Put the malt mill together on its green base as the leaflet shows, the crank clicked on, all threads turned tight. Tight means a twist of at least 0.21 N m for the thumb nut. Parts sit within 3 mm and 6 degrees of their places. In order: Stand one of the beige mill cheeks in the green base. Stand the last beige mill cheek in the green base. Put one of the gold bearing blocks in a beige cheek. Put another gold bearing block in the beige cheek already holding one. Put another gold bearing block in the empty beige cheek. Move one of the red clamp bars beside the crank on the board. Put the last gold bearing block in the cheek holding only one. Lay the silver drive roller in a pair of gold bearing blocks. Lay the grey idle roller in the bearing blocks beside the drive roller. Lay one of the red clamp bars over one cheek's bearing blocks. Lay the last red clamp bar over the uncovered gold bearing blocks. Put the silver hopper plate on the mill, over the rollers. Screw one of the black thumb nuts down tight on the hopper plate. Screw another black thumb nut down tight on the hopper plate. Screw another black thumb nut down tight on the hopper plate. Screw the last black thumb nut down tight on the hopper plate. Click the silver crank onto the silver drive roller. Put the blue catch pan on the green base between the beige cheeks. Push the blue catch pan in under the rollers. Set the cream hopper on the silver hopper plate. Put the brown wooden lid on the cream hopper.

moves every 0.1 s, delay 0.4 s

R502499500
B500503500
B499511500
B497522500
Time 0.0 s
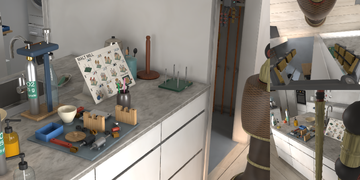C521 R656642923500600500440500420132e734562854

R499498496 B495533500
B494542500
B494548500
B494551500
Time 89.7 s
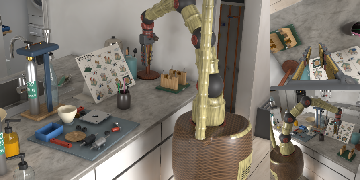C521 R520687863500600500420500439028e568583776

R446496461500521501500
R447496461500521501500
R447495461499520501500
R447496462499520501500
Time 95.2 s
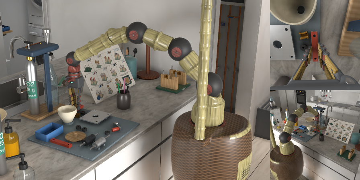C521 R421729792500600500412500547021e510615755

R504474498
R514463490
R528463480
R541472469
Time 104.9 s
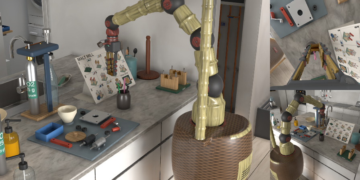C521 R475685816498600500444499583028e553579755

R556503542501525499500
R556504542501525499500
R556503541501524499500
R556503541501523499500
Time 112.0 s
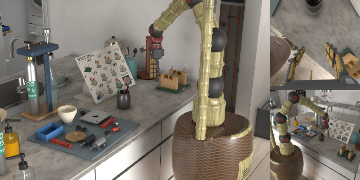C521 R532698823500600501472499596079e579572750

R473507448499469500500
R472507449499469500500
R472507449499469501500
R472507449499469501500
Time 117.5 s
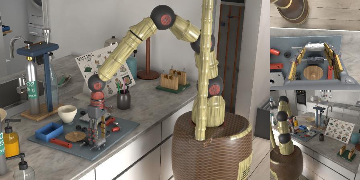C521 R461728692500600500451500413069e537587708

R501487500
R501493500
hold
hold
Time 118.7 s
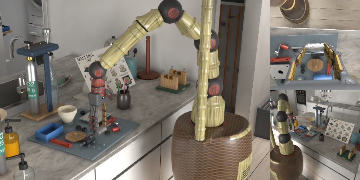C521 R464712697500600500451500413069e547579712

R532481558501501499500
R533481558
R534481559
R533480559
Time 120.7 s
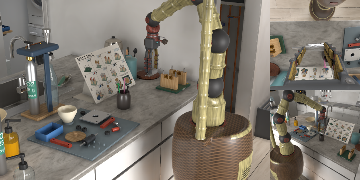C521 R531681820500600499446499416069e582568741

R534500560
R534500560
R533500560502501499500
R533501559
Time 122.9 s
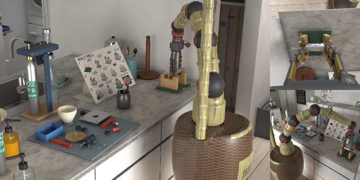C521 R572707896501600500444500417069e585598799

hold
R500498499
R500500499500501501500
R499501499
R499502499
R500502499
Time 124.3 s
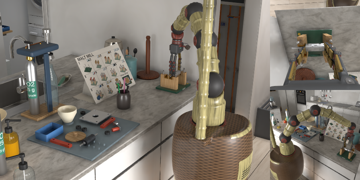C521 R571711896500600500443500418069e585599800

hold
hold
R500499499500500500511
hold
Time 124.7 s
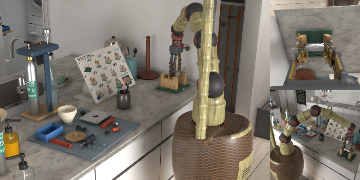C521 R571712896500600500443500418069e585600800

hold
hold
hold
hold
R501492498
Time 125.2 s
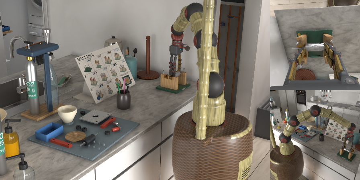C521 R571712896500600500443500418071e585600800

R501481498
R499466497
R497453494
R490454482
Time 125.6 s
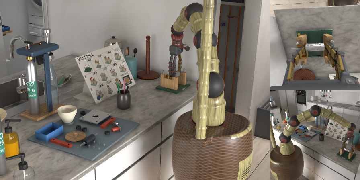C521 R571712896500600500443500418081e585600800

R478467463
R469485449
R465498443
R465506443
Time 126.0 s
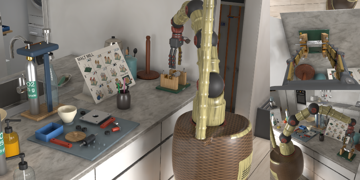C521 R570697895500600501443501418081e585595796

R465508443499499500500
R465507443
R465506443
R465507442499499501500
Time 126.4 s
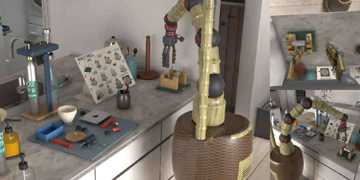C521 R557693873500600501443501418081e582583781

R465507442
R465507442
R465507443499499501500
R465507443
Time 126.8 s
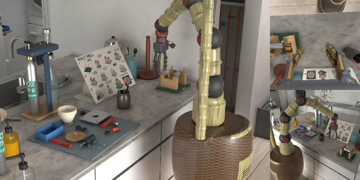C521 R542696850501600501444501417081e578577766

R464507443499499500500
R464507443
R465508443499499501500
R465507444
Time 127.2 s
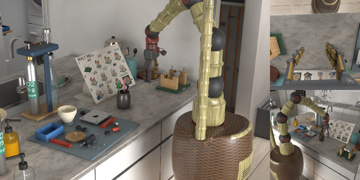C521 R527700825500600501445501416081e576573753

R465507443498499501500
R465507444498498501500
R466508444
R465507444499499501500
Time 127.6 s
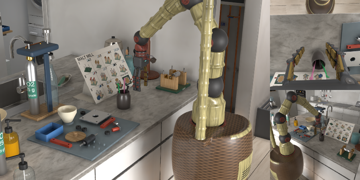C521 R512704801501600501446502416081e573572743

R465507444
R465507444499499501500
R465507444
R465507444
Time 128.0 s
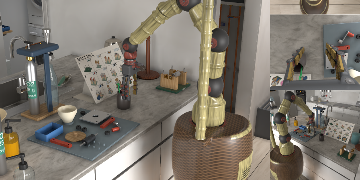C521 R496707777501600501448501415081e568572737

R465507444498499501500
R465508444
R465507444499499501500
R465507445
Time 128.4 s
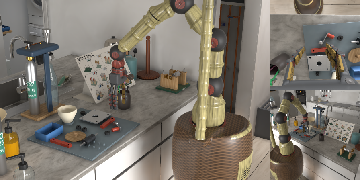C521 R481711753501600501448502414081e560574731

R466507446
R469507450498499501500
R472506456
R477505464
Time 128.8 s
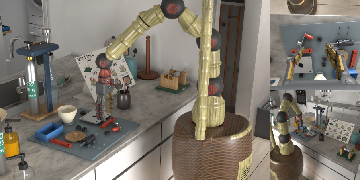C521 R468714732501600501449501414081e549578724

R481506471
R487507479
R492508487
R497506493
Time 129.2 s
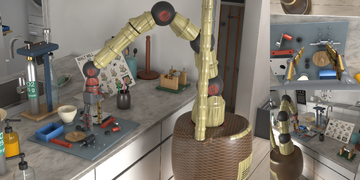C521 R453718708501600501450501413081e538584716

R500502498500500501500
hold
hold
hold
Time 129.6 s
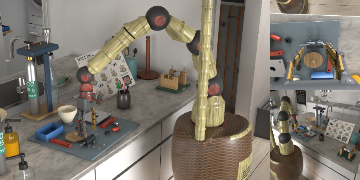C521 R448721700500600500450500413081e532588712

hold
hold
R502499502
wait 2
R502498500
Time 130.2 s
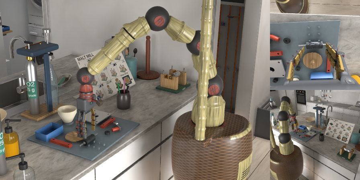C521 R448722700500600500450500413081e532589711

hold
R502499500
R502505500
R502511501
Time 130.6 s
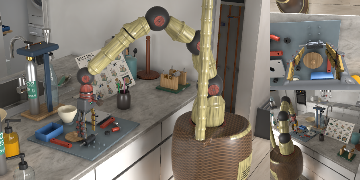C521 R448722700500600500450500413081e532589711

R502513501
R501509500
R501504500
hold
hold
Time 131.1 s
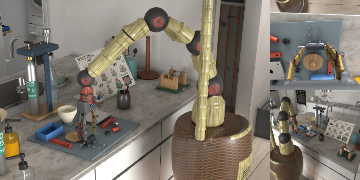C521 R448726700500600500450500413081e530590711

R502498500500500500481
hold
hold
hold
hold
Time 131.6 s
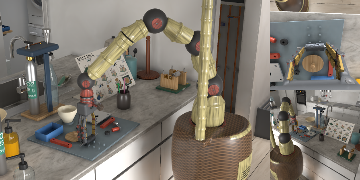C521 R448728700500600500450500413081e529591711

hold
hold
hold
hold
hold
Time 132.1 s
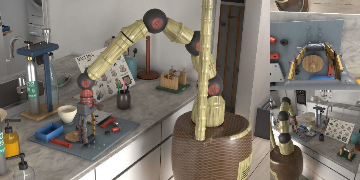C521 R448728700500600500450500413074e529591711

R501497500
R501492500
R501485500
R501480500
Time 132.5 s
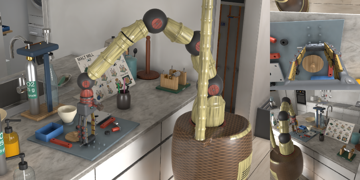C521 R448728700500600500450500413070e529591711

R502477501
R502481501
R501487500
R501493500
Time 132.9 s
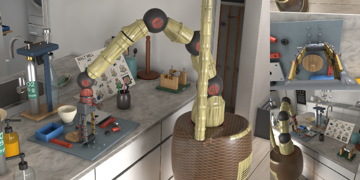C521 R448726700500600500450500413069e530590711

R500495500500500500490
hold
hold
hold
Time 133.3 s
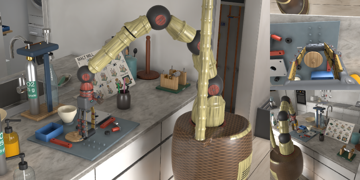C521 R449720700500600500450500413069e533588712

hold
hold
hold
R507493509
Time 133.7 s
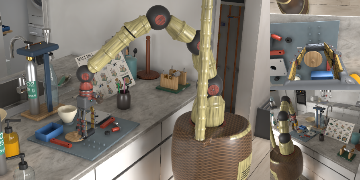C521 R448719700500600500450500413069e533588712

R513487520
R521481534
R527477543
R531474550
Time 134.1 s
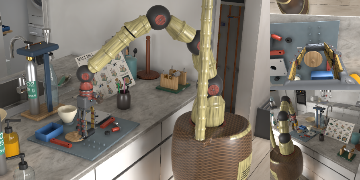C521 R448719700500600500450500413069e533588712

R533472553500501500500
R533473554
R533473555
R533472555
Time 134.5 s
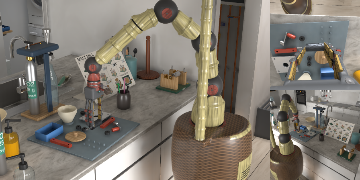C521 R457712716499600499450499413069e541582718

R533472555
R533472555501501499500
R534472555
R533472555
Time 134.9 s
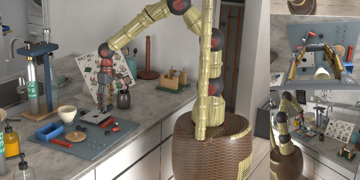C521 R471701739499600499449498414069e556574726

R533473555501501499500
R533475556
R534477557
R535484558501501500500
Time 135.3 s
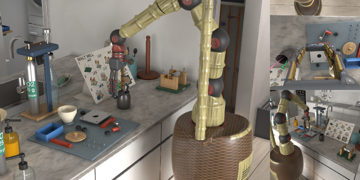C521 R484691763499600499449498414069e569570730

R536490559
R536495560501501499500
R535497560
R535498560502501499500
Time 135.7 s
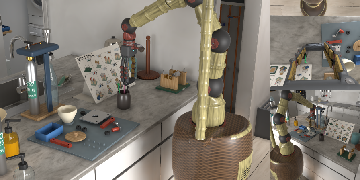C521 R496682783499600499448499415069e576567733

R536498560
R536499559501501499500
R536500559
R536500559501501500500
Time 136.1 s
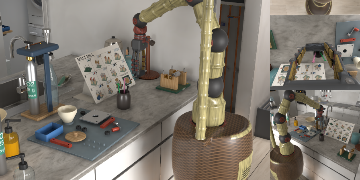C521 R513681812499600499447498415069e577568740

R536500559
R535500559
R535501559501501499500
R535501559
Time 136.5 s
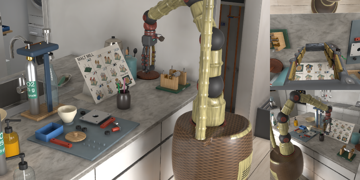C521 R527681837500600499446499416069e577571752

R535500559
R535500558
R534501557502501499500
R533507555
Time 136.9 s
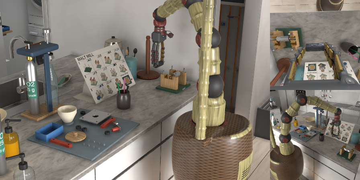C521 R542682862499600499444498417069e577577768

R530514550
R521527535
R511536519
R504536505
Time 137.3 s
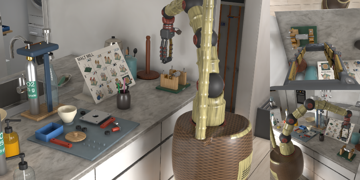C521 R557684887500600499444499417069e580586786

R500529499501500500500
R499520498
R500513498
R500506499
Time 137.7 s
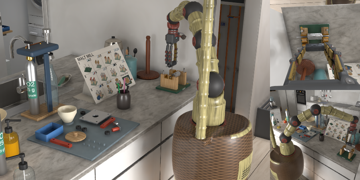C521 R564697901500600500444500417069e582598800

hold
hold
R500496498
hold
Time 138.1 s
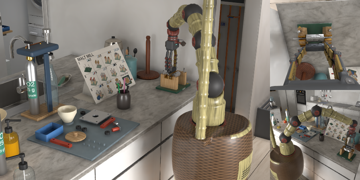C521 R564706901500600500444500417069e582601802

hold
R500497498
R500496497
hold
R500496497
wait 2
